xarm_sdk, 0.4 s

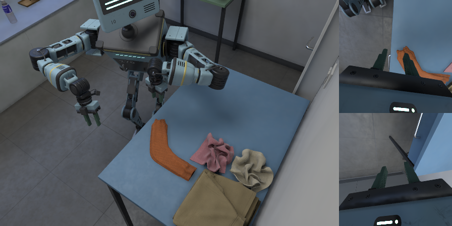R 572 -88 895, 30 22 -93, 2 97 24, 45. L 371 200 930, 1 0 -100, 50 87 0, 42. Base. Camera 1282 486 1962, -62 -15 -77, -21 98 -3
right.set_servo_cartesian([572.0, -88.1, 894.8, 165.3, 16.8, 174.4])
right.set_gripper_position(350)
left.set_servo_cartesian([371.5, 200.4, 930.1, 179.9, 0.4, 149.9])
left.set_gripper_position(328)
base.move(0.0, 0.0, 0.0)

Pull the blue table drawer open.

right.set_servo_cartesian([557.2, -68.8, 859.4, 150.3, 12.8, 168.6])
right.set_gripper_position(373)
left.set_servo_cartesian([371.4, 200.3, 930.2, 179.9, 0.4, 149.9])
base.move(0.0, -0.1, 0.0)
